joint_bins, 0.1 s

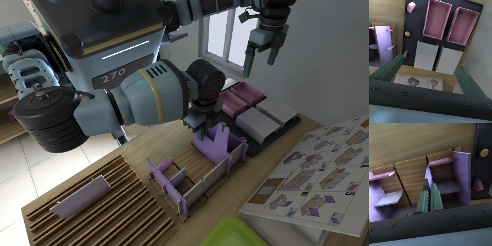R joints 126 7 -93 86 -86 88 -101, 498 32 869, -1 0 -100, 0 100 0, 4. L joints 143 54 -93 104 -75 101 -136, 495 292 999, 0 0 -100, 10 99 0, 110. Torso joints 335. Base. Camera 746 -237 1322, -53 43 -73, 66 75 -4

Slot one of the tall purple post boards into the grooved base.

127 128 128 128 127 127 128 0 128 128 128 128 128 128 128 255 128 128 128 128
